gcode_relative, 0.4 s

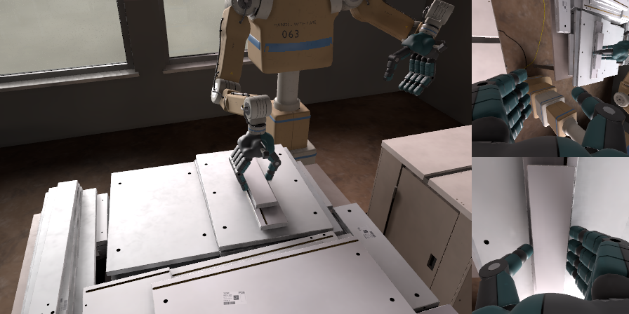R 525 -335 883, 3 -3 -100, -6 -100 3, 73, tips 0 -50 180, 43 48 183, 14 48 183, -14 48 183, -43 48 183. L 438 265 1136, 14 -49 -86, -7 -87 48, 90, tips 0 59 180, 43 -56 184, 14 -56 184, -14 -56 184, -43 -56 184. Camera 1590 -705 1683, -81 23 -54, 28 96 -1

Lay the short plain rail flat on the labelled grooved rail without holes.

T1 G91 G1 X0.0 Y-0.1 Z0.0 A0.0 B0.0 C0.0 S90.0
T1 M100 (thumb) 0.0 -8.4 0.0
T1 M100 (index) 0.0 6.4 0.0
T1 M100 (middle) 0.0 6.4 0.0
T1 M100 (ring) 0.0 6.4 0.0
T1 M100 (little) 0.0 6.4 0.0
T2 G91 G1 X0.0 Y-0.1 Z0.0 A0.0 B0.0 C0.0 S90.1
